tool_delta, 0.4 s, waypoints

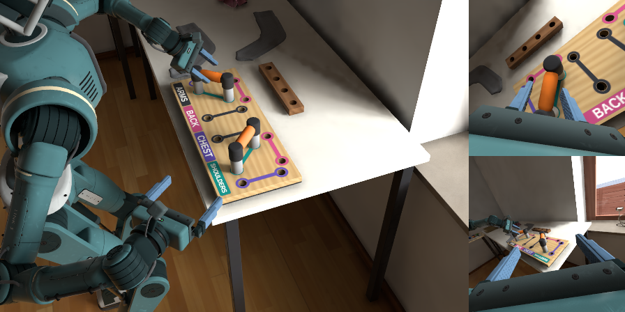R -128 728 663, 47 10 88, 88 5 -48, 110. L -127 862 1289, 63 77 13, -40 45 -80, 54. Base. Camera 983, -4 69 72, 100 6 0

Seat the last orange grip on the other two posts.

R500500500 L527472431500500500500 B501500500
